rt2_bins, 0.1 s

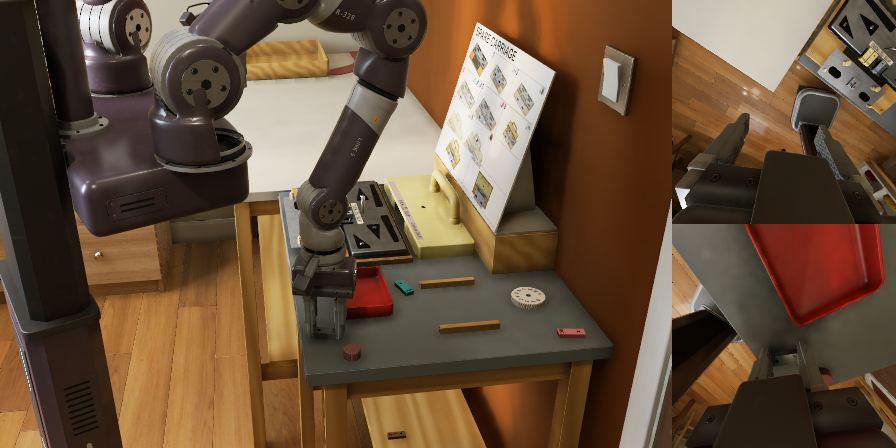R 227 -217 13, 0 0 -100, 77 -64 1, 35. L 335 360 279, 0 0 -100, 0 -100 0, 94. Base. Camera -260 -1066 688, 46 77 -45, 85 -52 -1

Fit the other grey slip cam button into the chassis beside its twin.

0 128 129 131 128 128 128 183 128 128 128 128 128 128 0 128 128 128
